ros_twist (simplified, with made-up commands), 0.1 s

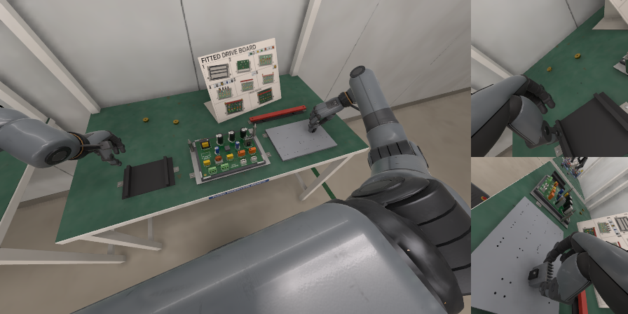R 488 -578 42, 17 -2 -99, 24 97 3, 14, tips 14 26 123, 26 69 124, 6 44 70, -13 41 62. L 527 229 150, 1 0 -100, -100 6 -1, 35, tips 17 -21 124, 26 -72 125, 6 -72 125, -13 -40 66. Base. Head -21 56. Camera 116 -25 578, 52 -20 -83, -36 -93 0

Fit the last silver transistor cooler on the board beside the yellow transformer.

right_twist: {linear: {x: 0.000, y: 0.000, z: 0.000}, angular: {x: 0.00, y: 0.00, z: 0.00}}
right_gripper: {position: 0.000}
right_thumb: {thumb_x: -0.002, thumb_y: -0.025, thumb_z: 0.015}
right_index: {index_x: 0.005, index_y: 0.020, index_z: 0.015}
right_middle: {middle_x: 0.000, middle_y: 0.000, middle_z: -0.010}
right_ring: {ring_x: 0.000, ring_y: 0.000, ring_z: 0.000}
left_twist: {linear: {x: 0.000, y: 0.000, z: 0.000}, angular: {x: 0.00, y: 0.00, z: 0.00}}
left_gripper: {position: 0.035}
left_thumb: {thumb_x: 0.000, thumb_y: 0.000, thumb_z: 0.000}
left_index: {index_x: 0.000, index_y: 0.000, index_z: 0.000}
left_middle: {middle_x: 0.000, middle_y: 0.000, middle_z: 0.000}
left_ring: {ring_x: 0.000, ring_y: 0.000, ring_z: 0.000}
cmd_vel: {linear: {x: 0.000, y: 0.000}, angular: {z: 0.00}}
head: {pan: 0.00, tilt: 0.00}
